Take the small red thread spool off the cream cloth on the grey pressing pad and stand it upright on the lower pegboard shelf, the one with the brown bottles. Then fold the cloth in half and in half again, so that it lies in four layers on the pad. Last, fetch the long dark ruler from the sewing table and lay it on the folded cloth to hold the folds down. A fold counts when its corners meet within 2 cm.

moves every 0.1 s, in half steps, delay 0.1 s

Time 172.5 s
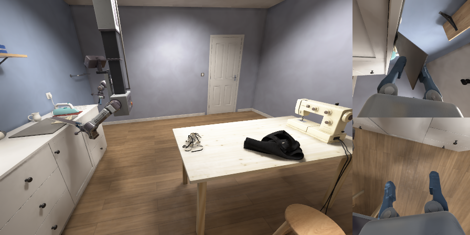C521 R267602660478596484440500580072e309540719 L237634585413469538528405488030e311619527

hold
L504500499
L510500497
L524502490
L538502482e531504478
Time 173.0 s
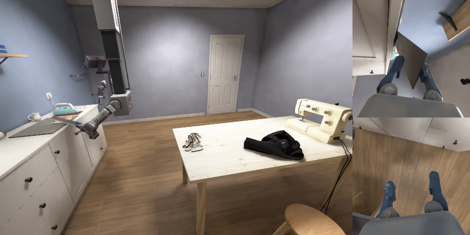C521 R267602661478596484440500580072e309540719 L238634584413469538529405487030e312619526

L555502474e547504468
L566498469e559504462
L574488468e566496456
L578474467e567484454
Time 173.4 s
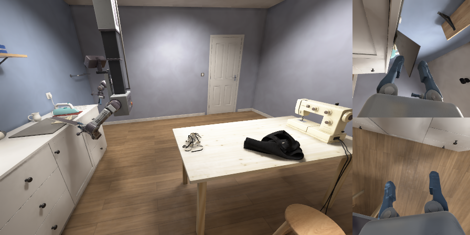C521 R267602660478596484440500580072e309540719 L247634581413469538528405488030e320619521

L578464467
L571458467
L555464474
L537474484
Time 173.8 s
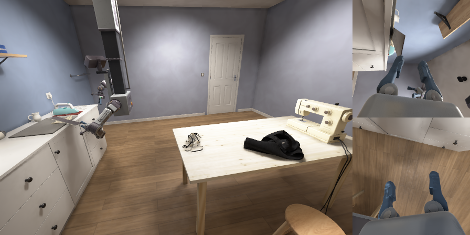C521 R267602660478596484440500580072e309540719 L259629575413469538528405488030e330614513

L518486492
hold
hold
hold
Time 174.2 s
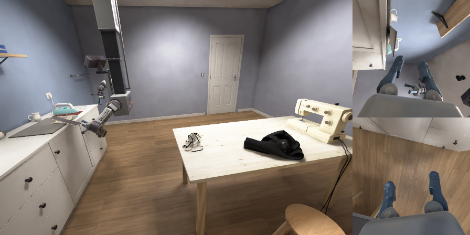C521 R267602660478596484440500580072e309540719 L262626574413469538529405487030e332613512

L500500500500498500540
L500500500500498500540
L500500500500500500540
L500500500500500500536
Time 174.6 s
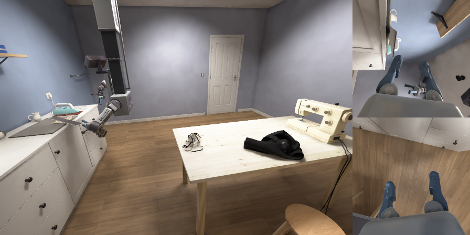C521 R267602661478596484440500580072e309540719 L262626574413469537529405488044e332613512

hold
hold
hold
hold
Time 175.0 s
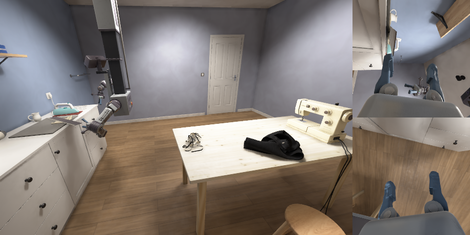C521 R267602660478596484440500580072e309540719 L262626574413469537529405488072e332613512

hold
hold
hold
hold
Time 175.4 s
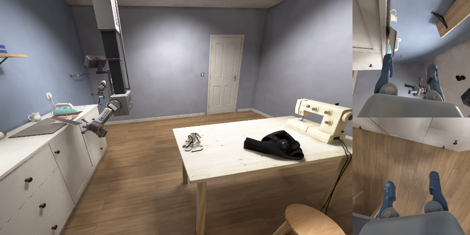C521 R267602660478596484440500580072e309540719 L262626574413469537529405488072e332613512

hold
hold
hold
hold
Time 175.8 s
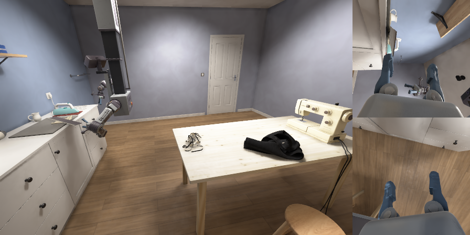C521 R267602660478596484440500580072e309540719 L262626574413469537529405488072e332613512

done
